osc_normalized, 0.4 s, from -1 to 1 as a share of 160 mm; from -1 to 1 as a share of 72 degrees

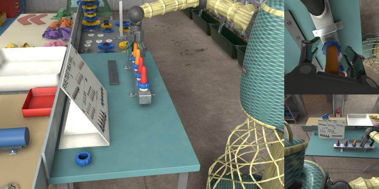R 655 -468 107, 0 0 -100, -89 46 0, 76. Base. Camera 639 1053 717, -1 -87 -50, -100 1 2

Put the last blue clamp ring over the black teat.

[0.000, 0.002, 0.197, 0.000, 0.000, 0.000, -0.39, 0.000, 0.000, 0.000]
